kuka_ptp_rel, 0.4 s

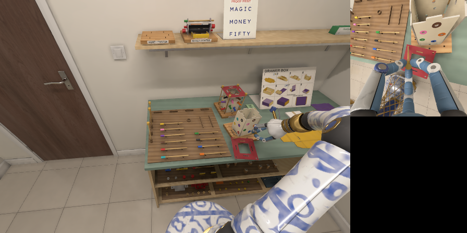R joints 60 38 17 91 33 53 45, 519 -285 971, 47 36 -81, -23 -83 -51, 10, tips 0 -13 147, 11 6 147, -11 7 146. Torso joints 534. Base. Head -2 43. Camera 23 148 1563, 73 -2 -68, -3 -100 0

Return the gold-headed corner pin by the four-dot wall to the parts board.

PTP_REL {A1 -5.60, A2 2.50, A3 -3.64, A4 -8.01, A5 -6.48, A6 6.18, A7 7.49}
GRIP(0.0)
SET_thumb({thumb_x 0.0, thumb_y 0.6, thumb_z -1.2})
